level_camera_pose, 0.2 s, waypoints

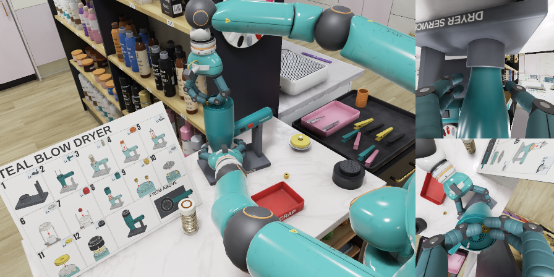R -38 488 801, -1 100 0, -89 -1 46, 6, tips 0 -13 130, 12 7 128, -12 14 131. L -11 650 813, -9 34 94, -100 -1 -9, 74, tips 0 46 145, 12 -45 146, -12 -46 147. Base. Camera 735, -5 60 80, 100 8 0
R490622450499600500411499546006t500500500i500500500m500500500 L497662453491534594400499491074t500500500i500500500m500500500 B500500500

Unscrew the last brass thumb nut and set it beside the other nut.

R490622451499600500445499584013t500496500i500504500m500504500 L497663453491534594400499491074i500499500
